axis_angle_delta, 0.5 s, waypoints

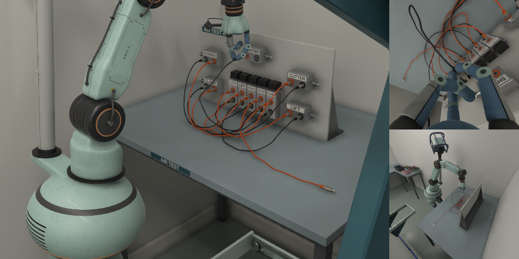R 526 -2 284, 6 0 -100, 98 18 6, 15, tips 0 27 100, 12 4 144, -7 0 142. Base. Camera -644 -1115 778, 59 68 -43, 74 -67 -4

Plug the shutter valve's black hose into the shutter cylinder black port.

position: 4.9 0.3 -2.4; rotation: 0.37 -0.70 -0.61 0.7; gripper: 0.1; thumb: 0.0 0.0 0.0; index: -0.8 -0.1 -0.3; middle: 1.2 -0.1 -0.7
base: 0.0 0.0 0.0
